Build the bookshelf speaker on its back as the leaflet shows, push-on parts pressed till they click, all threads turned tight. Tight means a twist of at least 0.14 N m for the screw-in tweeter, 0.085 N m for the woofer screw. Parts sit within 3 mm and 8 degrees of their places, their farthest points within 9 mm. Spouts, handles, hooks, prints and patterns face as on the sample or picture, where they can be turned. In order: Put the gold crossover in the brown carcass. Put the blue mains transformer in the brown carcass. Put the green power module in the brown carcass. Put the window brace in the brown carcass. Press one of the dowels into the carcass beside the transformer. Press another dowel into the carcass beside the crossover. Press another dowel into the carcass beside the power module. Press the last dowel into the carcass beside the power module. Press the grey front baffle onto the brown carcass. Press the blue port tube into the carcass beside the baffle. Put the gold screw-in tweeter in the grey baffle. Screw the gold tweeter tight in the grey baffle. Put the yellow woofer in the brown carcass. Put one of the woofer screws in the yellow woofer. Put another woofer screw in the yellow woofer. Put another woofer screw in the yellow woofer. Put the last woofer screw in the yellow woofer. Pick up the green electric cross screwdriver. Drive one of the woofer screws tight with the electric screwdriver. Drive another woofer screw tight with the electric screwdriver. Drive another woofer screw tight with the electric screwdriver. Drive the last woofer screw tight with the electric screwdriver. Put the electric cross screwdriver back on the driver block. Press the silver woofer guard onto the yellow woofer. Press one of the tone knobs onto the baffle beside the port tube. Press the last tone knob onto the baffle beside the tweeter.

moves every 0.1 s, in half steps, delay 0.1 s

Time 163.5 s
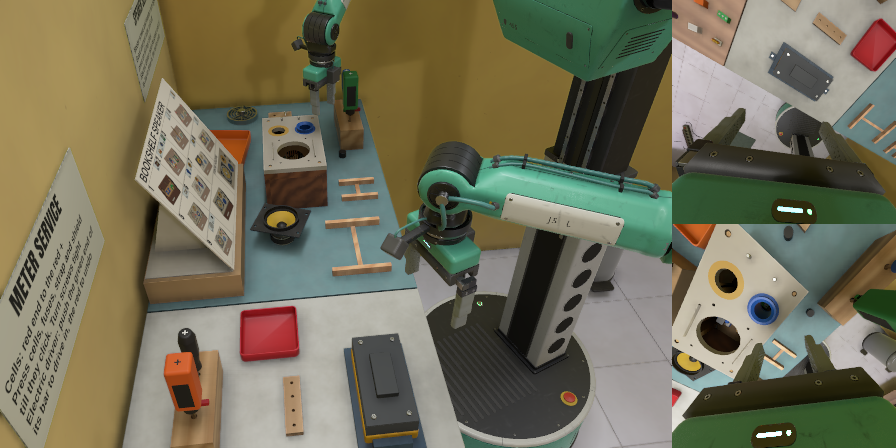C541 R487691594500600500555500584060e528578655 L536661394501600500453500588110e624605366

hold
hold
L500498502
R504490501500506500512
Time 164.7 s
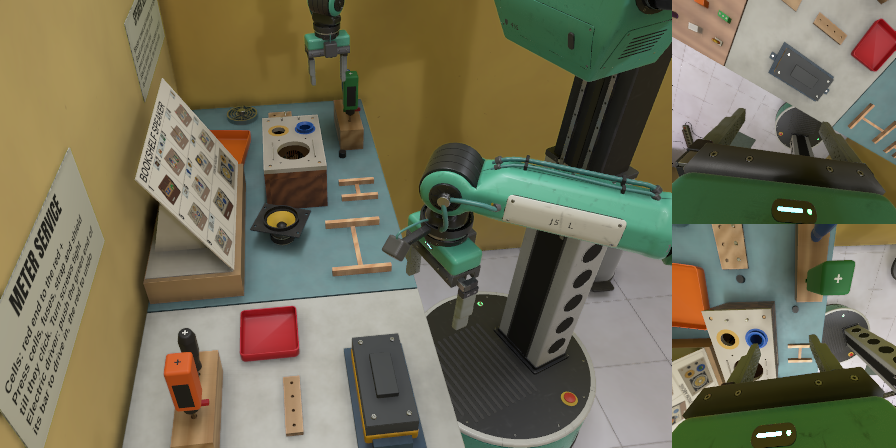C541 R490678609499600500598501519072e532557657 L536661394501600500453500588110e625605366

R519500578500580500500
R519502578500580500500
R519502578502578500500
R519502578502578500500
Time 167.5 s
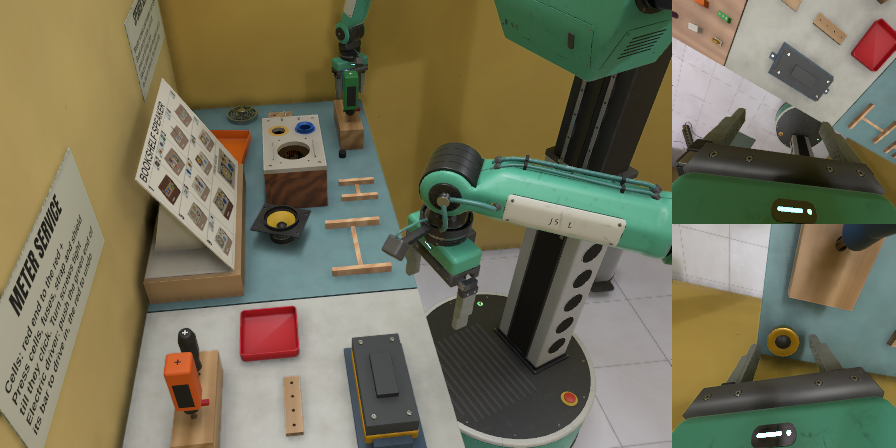C541 R506728683500600500412500452072e530588654 L536661394501600500453500588110e625605366

hold
R502502502
R501514506
R504524507
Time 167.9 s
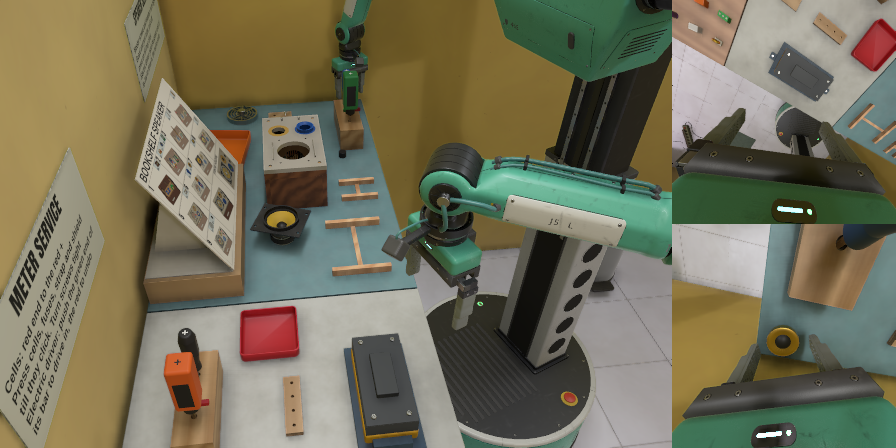C541 R505728683499600501412500452072e531588654 L536661394501600500453500588110e624605366

R503526503
R502520500500500500460
R503508497500500500460
R502500500500500500460
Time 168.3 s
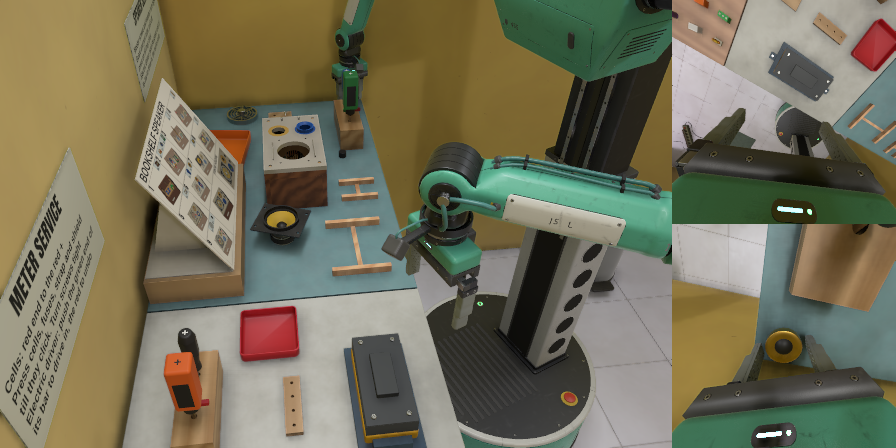C541 R506734684500600500412500452052e532595653 L536661394501600500453500588110e624605366

R502498500500500500490
R502496500500500502490
R504490499500500502490
R503480497
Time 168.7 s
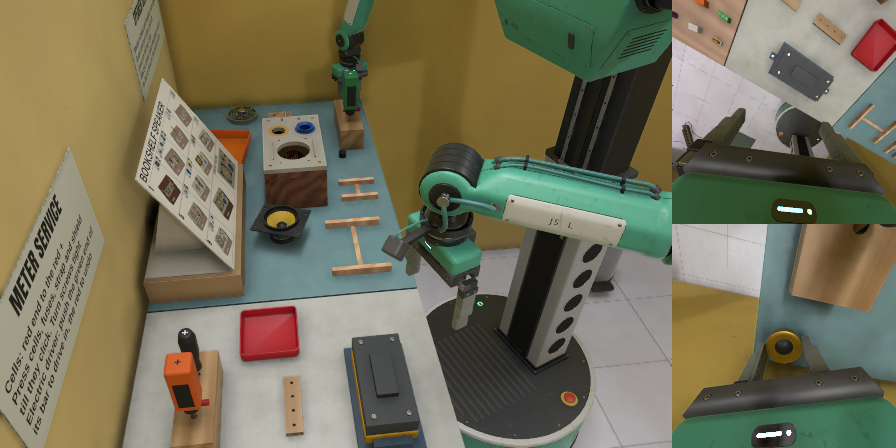C541 R506734684499600500412500452050e532595653 L536661394501600500453500588110e624605366

R505470493e505468511
R504460491e505460513
R503454493e500454510
R502440498
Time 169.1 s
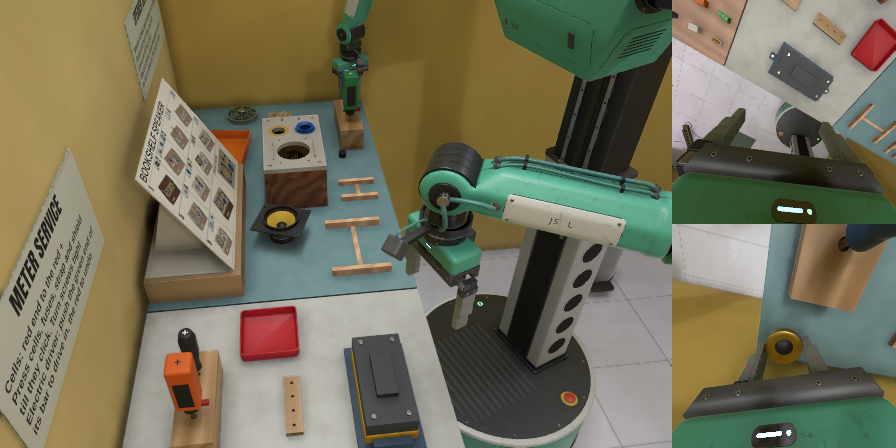C541 R506727682499600501412499452050e532588655 L536661394501600500453500588110e624605366

R502414498 L504500499
R500390500500498500500
R502380500
R501386494500486498500e513398501
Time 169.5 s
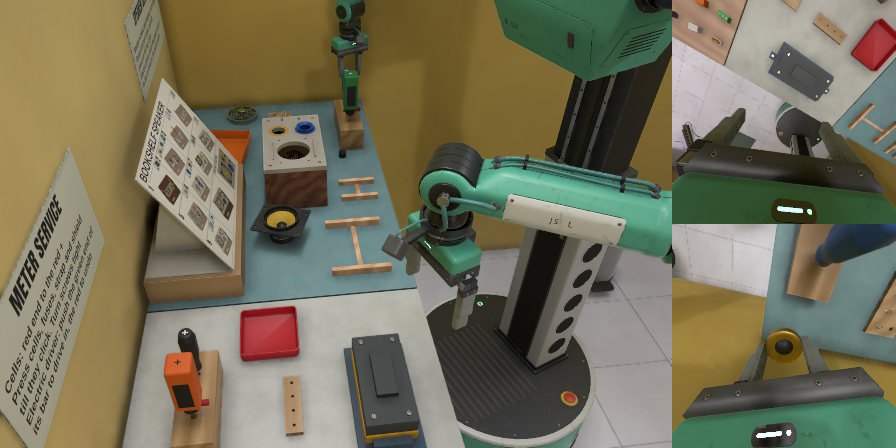C541 R505707682499600501413500451050e532570657 L536661394501600500453500588110e625605366

R494402483500462498500e528416504
R485424469498442500500
R474446446498432500500
R461466425500428500500
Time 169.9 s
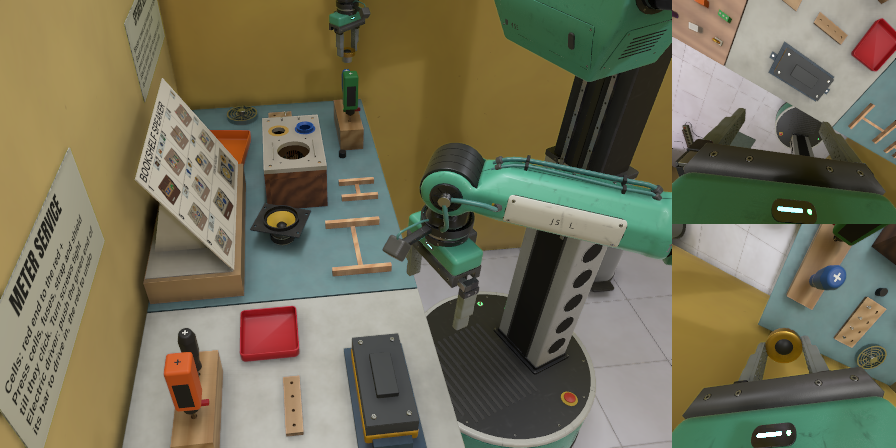C541 R503688677499600501433500425050e536550657 L536661394501600500453500588110e625605366

R452484412500422500500
R449496409500420500500
R449504407500420500500
R451506408500420500500
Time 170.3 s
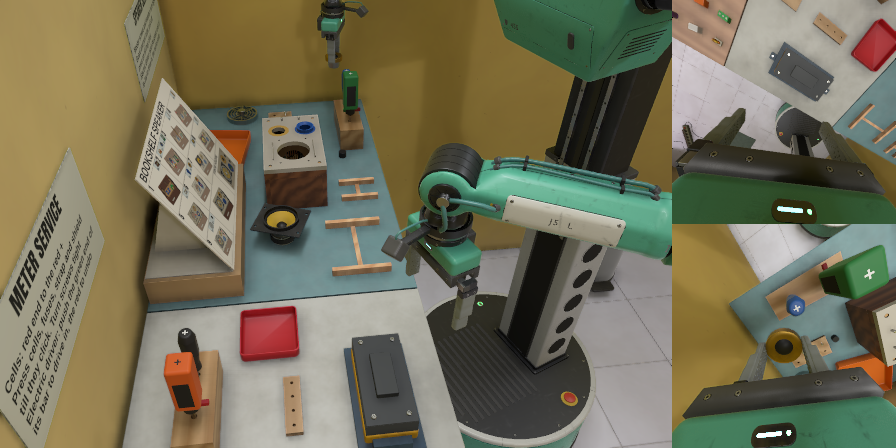C541 R492686657500600501487501401050e533547655 L536661394501600500453500588110e624605366

R451506408498420500500e484538500
R451506408498420500500
R451508407500418502500
R449508407500420502500
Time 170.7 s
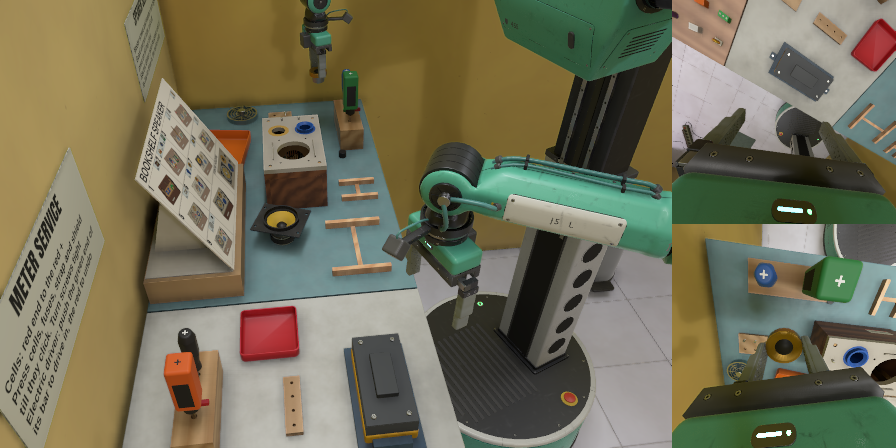C541 R480688637500600500548500412050e530555655 L536661394501600500453500588110e625605366

R451506407500420500500
R451506407498420500500
R449506409498420502500
R449506409500420502500
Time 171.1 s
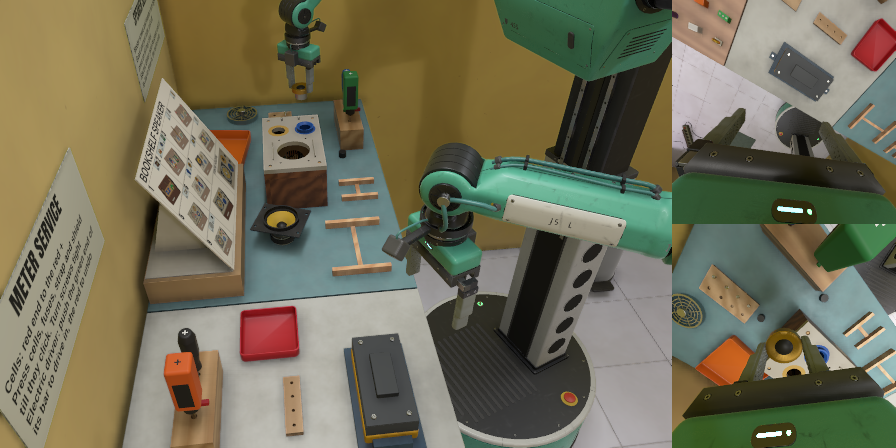C541 R469690616500600500590500457050e529572656 L536661394501600500453500588110e625605366

R451506407500420502500
R454510412500422502500
R461518427500432500500
R474528448500446500500
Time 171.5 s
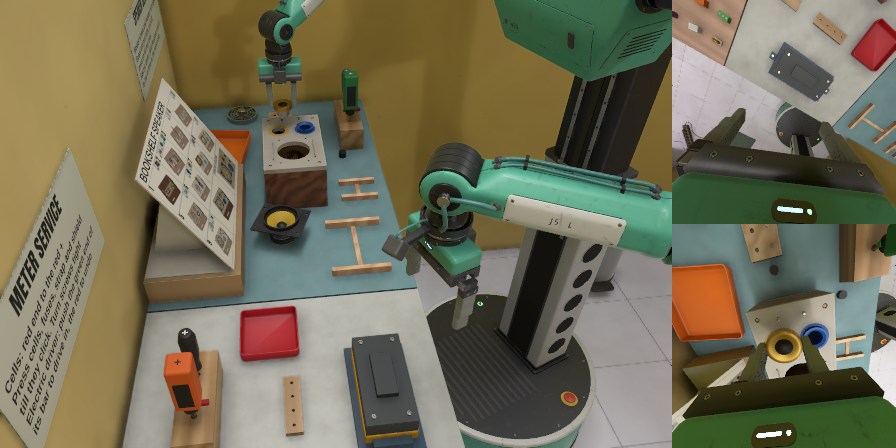C541 R458693597499600500599501515050e525594649 L536661394501600500453500588110e625605366

R488532472498466502500
R500528492500482502500
R504514499
hold
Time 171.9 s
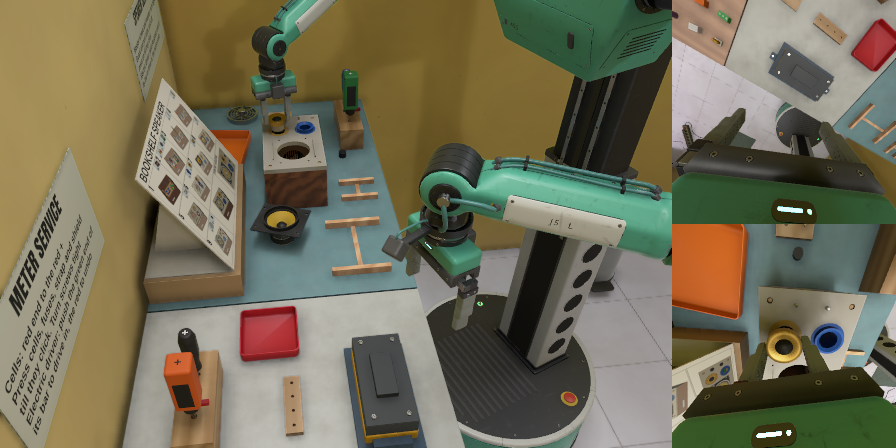C541 R455700592499600501593500537050e522604643 L536661394501600500453500588110e625605366

hold
R504500499
R504504501
R504506501
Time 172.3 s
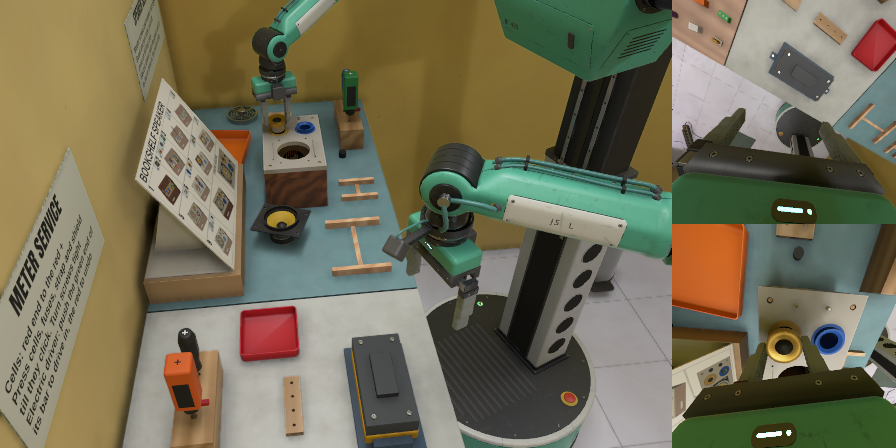C541 R455700591499600501593501537050e522605643 L536661394501600500453500588110e625605366

R504506499
R504506499
R504508501
hold
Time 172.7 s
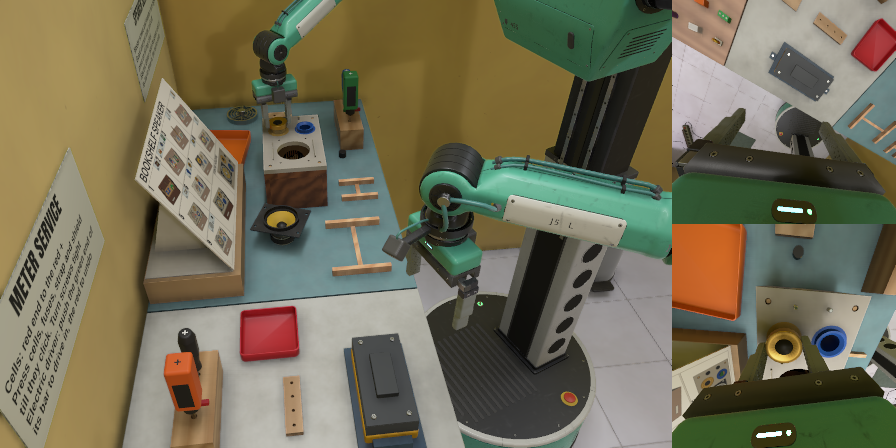C541 R455702592499600501593501537050e522606642 L536661394501600500453500588110e625605366

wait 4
R504496499
hold
hold
R502502500
R502508500
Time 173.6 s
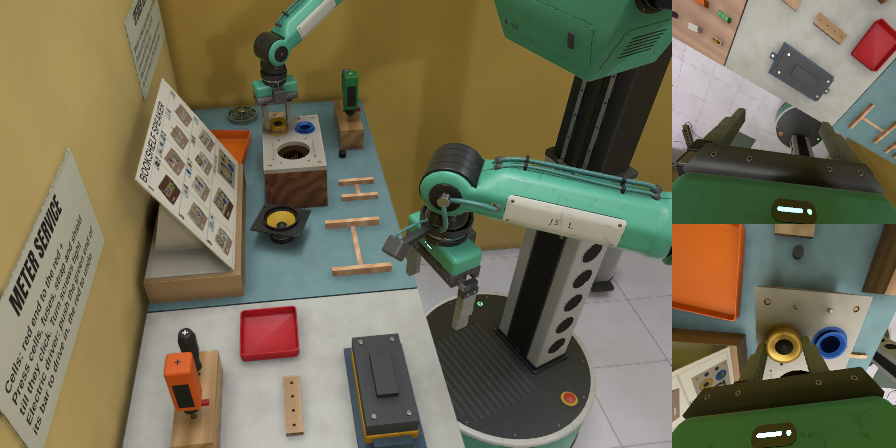C541 R456703592499600501593501537050e522606642 L536661394501600500453500588110e625605366

R502512500
R502510500500504500500
R502506500500524502500
R504500499500550500500
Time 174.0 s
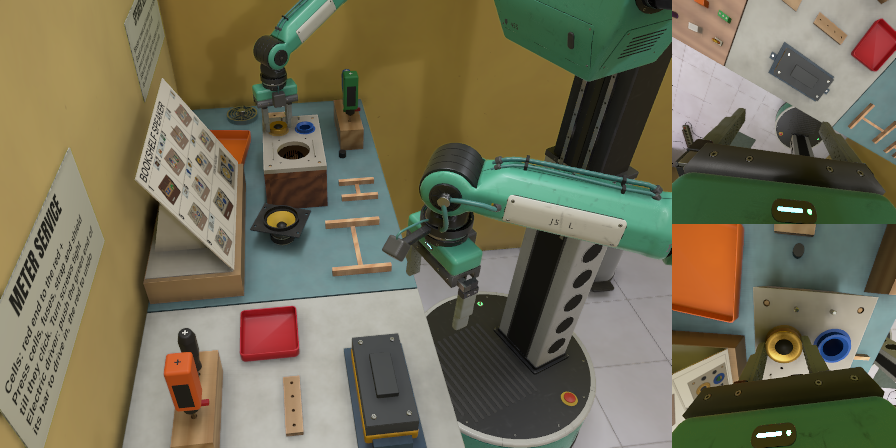C541 R455705592499600500593501536050e522608641 L536661394501600500453500588110e625605366

R502500500500574500500
R502500500500590500500
R502500500500598500500
R502500500500600500500
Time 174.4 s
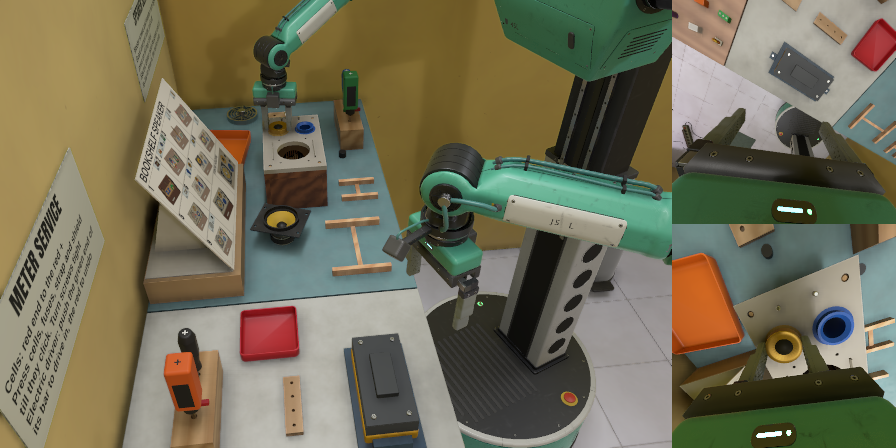C541 R455705592499600501599501485050e523610641 L536661394501600500453500588110e625605366

R502500500500598500500
R502500500500598500500
R502500500500600500500e501514494
R502500500500600500500
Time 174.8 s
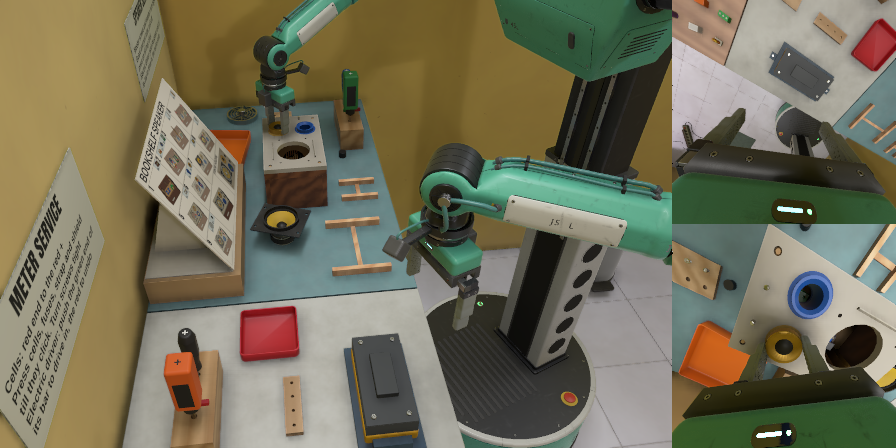C541 R455705592500600501562501422050e525612641 L536661394501600500453500588110e625605366

R502500500500600500500
R502500500500598500500
R502500500500598500500
R502500500500600500500
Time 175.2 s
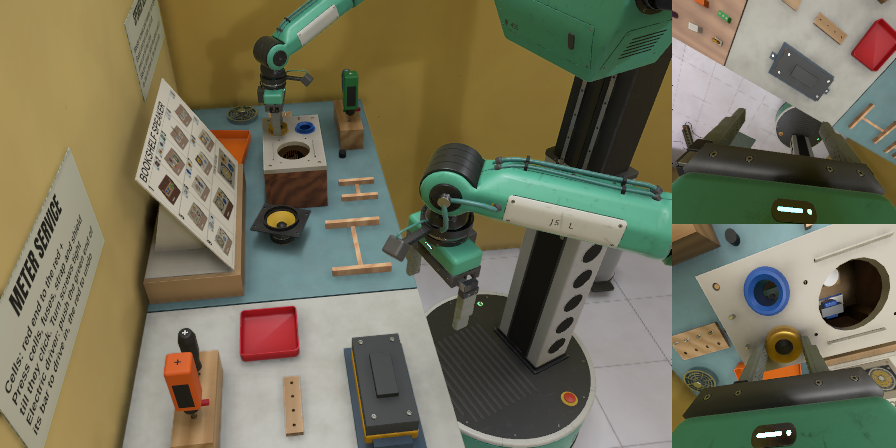C541 R455706592500600500491500400050e527615640 L536661394501600500453500588110e625605366

R502500500500600500500
R502500500500598500500
R502500500500598500500
R502500500500600500500e508520492
